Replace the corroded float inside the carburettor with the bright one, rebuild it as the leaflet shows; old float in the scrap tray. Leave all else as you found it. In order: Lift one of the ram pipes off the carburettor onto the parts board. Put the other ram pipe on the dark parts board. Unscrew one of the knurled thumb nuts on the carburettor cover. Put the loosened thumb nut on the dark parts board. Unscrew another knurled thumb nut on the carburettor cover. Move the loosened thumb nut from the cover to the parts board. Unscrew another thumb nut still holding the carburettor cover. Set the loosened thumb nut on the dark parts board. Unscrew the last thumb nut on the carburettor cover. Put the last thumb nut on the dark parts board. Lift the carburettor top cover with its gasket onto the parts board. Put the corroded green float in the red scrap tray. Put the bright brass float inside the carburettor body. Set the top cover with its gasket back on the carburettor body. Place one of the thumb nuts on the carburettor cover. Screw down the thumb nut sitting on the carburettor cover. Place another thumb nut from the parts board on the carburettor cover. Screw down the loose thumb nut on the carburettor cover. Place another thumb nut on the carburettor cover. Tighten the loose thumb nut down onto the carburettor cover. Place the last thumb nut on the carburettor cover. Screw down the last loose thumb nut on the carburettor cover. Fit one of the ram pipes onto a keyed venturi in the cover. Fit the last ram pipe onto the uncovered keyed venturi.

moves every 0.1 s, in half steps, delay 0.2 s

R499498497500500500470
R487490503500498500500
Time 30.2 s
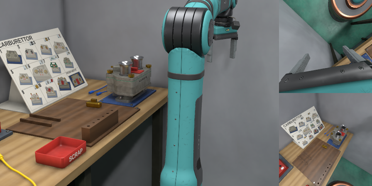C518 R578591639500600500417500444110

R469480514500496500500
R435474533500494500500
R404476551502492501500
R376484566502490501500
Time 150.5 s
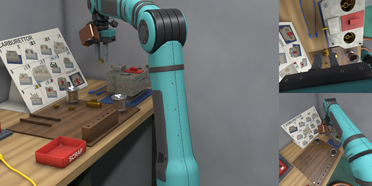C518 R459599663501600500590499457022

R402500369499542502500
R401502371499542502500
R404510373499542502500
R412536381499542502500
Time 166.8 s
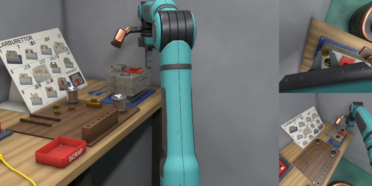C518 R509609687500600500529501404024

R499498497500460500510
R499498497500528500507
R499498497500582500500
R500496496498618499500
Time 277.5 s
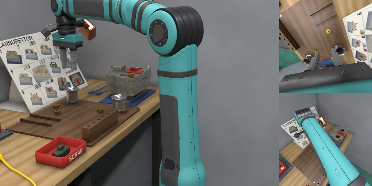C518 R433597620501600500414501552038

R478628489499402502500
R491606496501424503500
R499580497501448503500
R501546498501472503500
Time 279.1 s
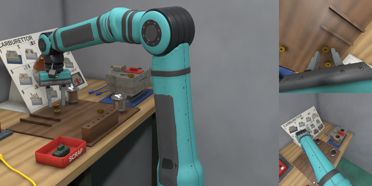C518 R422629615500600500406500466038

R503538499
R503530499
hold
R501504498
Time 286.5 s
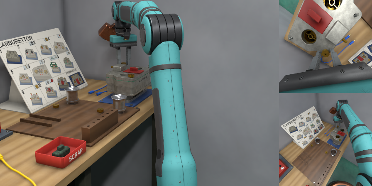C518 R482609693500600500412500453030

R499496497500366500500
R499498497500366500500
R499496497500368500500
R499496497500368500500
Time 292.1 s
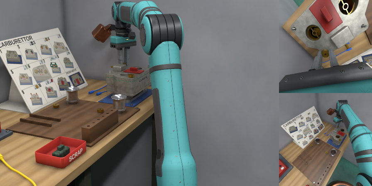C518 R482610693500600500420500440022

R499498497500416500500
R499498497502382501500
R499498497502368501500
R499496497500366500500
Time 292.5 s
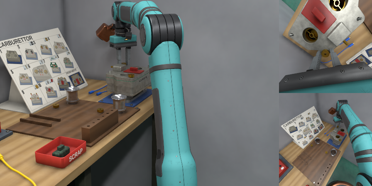C518 R482610693500600500419500441030

R499496497500366500500
R499498497500368500500
R501498498500368500500
R502496496500368500500
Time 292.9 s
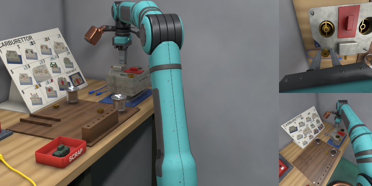C518 R482610693500600500484500401030

R501496498498366499500
R499496497498366499500
R499498497501374498500
R499498497501410498500
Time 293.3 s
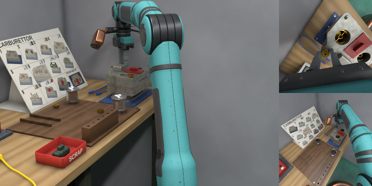C518 R482609693500600500558501419030

R499496497500460500470
R499496497500528500500
R499498497500584500500
R499498497500620500500
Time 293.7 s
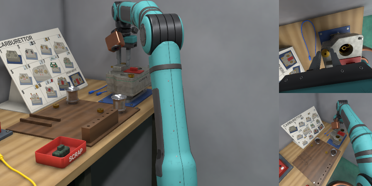C518 R482609693500600500593500464024

R499498497500632500500
R499498497500634500500
R499498497500634500500
R499498497500634500500
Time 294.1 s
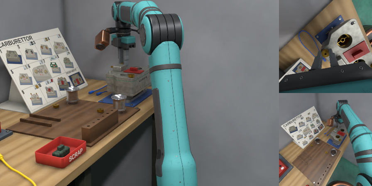C518 R482609693500600500559500419022

R499498497500632500500
R499498497500632500500
R499498497500632500500
R499498497500634500500
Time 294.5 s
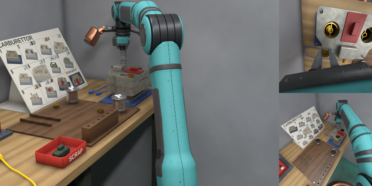C518 R482610693500600500485500401022

R499498497500626500500
R499498497500590500500
R499498497500540500510
R499498497500472500508
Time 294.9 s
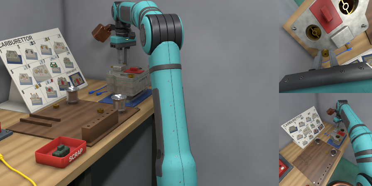C518 R482610693500600500420500440022

R499498497500416500500
R500496496500382500500
R500496496500370500500
R499496497500368500500
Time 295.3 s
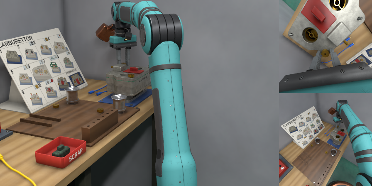C518 R482610693500600500419500441030

R501498498500366500500
R501498498500366500500
R501498498500366500500
R499496497500366500500
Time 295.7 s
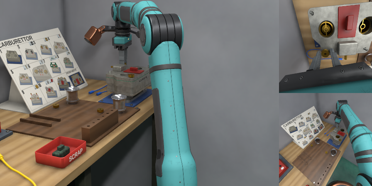C518 R482610693500600500484500401030

R499496497498368499500
R499496497498368499500
R499498497498374499500
R499498497500410500500
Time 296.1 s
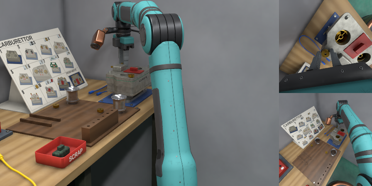C518 R482610693500600501559501419030

R499496497500452500500
hold
hold
R499498497
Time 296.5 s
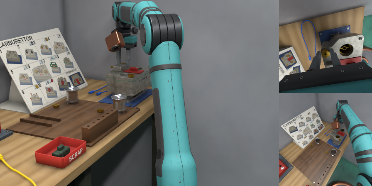C518 R482610693500600500594501465030

hold
R500498496500524500470
R500498496500566500500
R499496497500606500500
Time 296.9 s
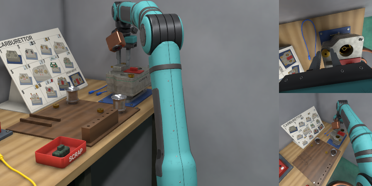C518 R482610693500600500594500465030

R499496497500626500500
R499496497500632500500
R499496497500632500500
R499496497500634500500
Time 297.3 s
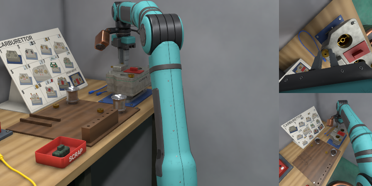C518 R482610693500600500559500419022

R499496497500634500500
R499496497500634500500
R499496497500632500500
R499496497500632500500
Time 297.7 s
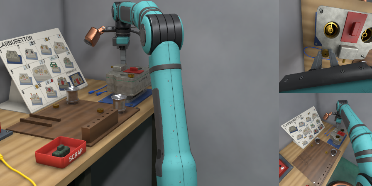C518 R482610693500600500484500401022

R499496497500632500500
R499496497500610500500
R499496497500568500500
R499496497500506500510
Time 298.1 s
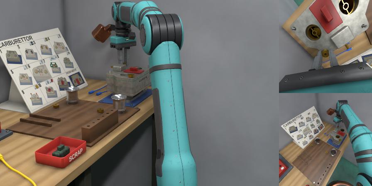C518 R482610693500600500420500441022

R499496497500442500508
R499498497500396500500
R499498497500374500500
R499498497500368500500
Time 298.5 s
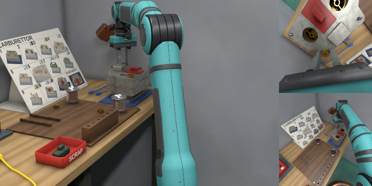C518 R482610693500600500419500441030

R502496496500366500500
R502496496500366500500
R501496498500366500500
R499498497500368500500
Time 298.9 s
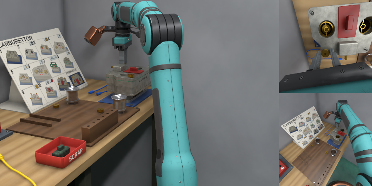C518 R482610693500600500484500401030

R499498497500368500500
R499498497500368500500
R499496497500366500500
R499498497498390499500
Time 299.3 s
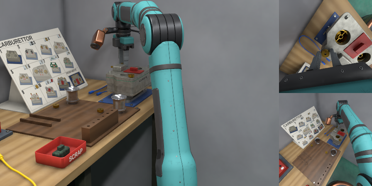C518 R482610693500600501558501419030

R499498497499432497500
R499498497499496497470
R499496497500558500500
R499496497500604500500
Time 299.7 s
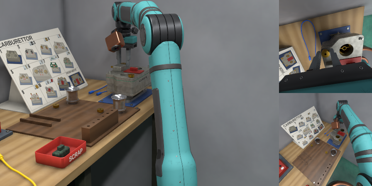C518 R482610693500600500593500464026

R499496497500626500500
R499496497500634500500
R499496497500634500500
R499496497500634500500
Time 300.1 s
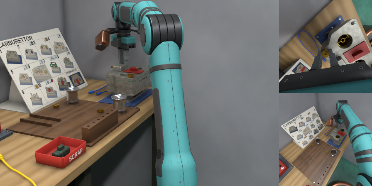C518 R482610693500600500559500420022

R499496497500632500500
R499496497500632500500
R499496497500632500500
R499496497500634500500
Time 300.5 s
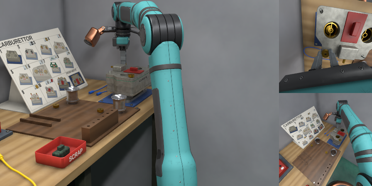C518 R482610693500600500485500401022

R499496497500634500500
R499496497500610500500
R499496497500568500500
R499496497500506500510
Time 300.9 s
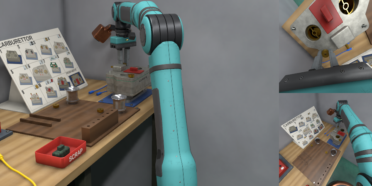C518 R482610693500600500419500441022

R499496497500442500508
R499496497500396500500
R499498497500372500500
R499496497500368500500
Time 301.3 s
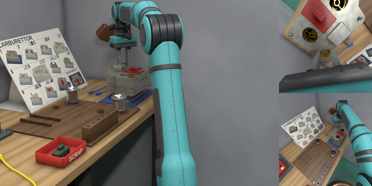C518 R482610693500600500419500441030

R499498497500366500500
R501496498500366500500
R501498498500366500500
R501496498500368500500
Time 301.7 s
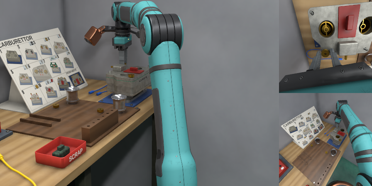C518 R482610693500600500484500401030

R500498496500368500500
R500496496500368500500
R499498497500366500500
R499496497498390499500
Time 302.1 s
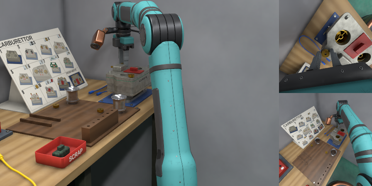C518 R482610693500600501558501419030

R499498497498432499500
hold
hold
hold
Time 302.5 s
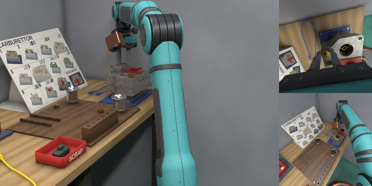C518 R482610693500600500593500464030

hold
R499496497501544498470
R499496497500588500500
R499496497500622500500
R499496497500632500500
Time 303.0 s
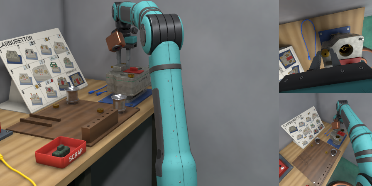C518 R482610693500600500592500461023

R499496497500632500500
R499496497500634500500
R499496497500632500500
R499496497500634500500
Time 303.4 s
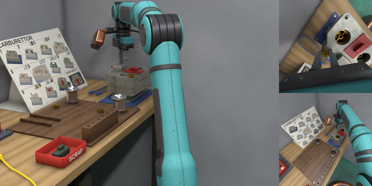C518 R482610693500600500542500409022

R499496497500632500500
R499496497500634500500
R499496497500632500500
R499496497500626500500
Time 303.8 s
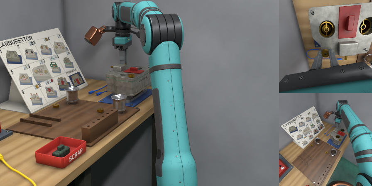C518 R482610693500600500466500406022

R499496497500590500500
R500496496501540498510
R500496496501472498508
R499498497500416500500
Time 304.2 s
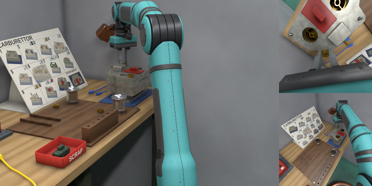C518 R482610693500600500412500452022

R499498497500382500500
R501498498500368500500
R501496498500366500500
R501496498500366500500
